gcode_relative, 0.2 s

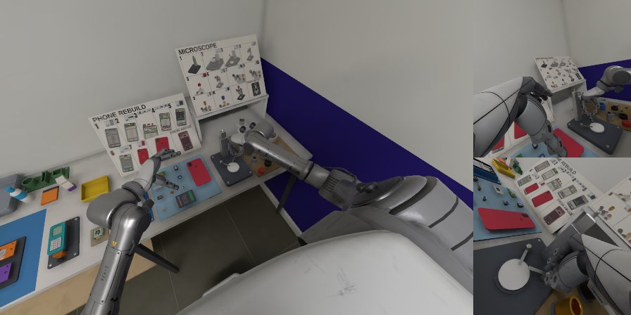R 647 -325 59, 9 -1 -100, 88 48 7, 5, tips 16 38 134, 25 58 135, 7 61 135, -11 47 60. L 552 -31 222, 19 -65 -73, -80 33 -50, 104, tips 9 10 133, 25 -112 135, 7 -113 135, -11 -113 131. Base. Head -29 50. Camera 122 -39 741, 56 -31 -77, -49 -87 0

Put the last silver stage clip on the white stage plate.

T1 G91 G1 X-0.7 Y-0.1 Z-0.9 A0.2 B-0.3 C1.5 S0.0
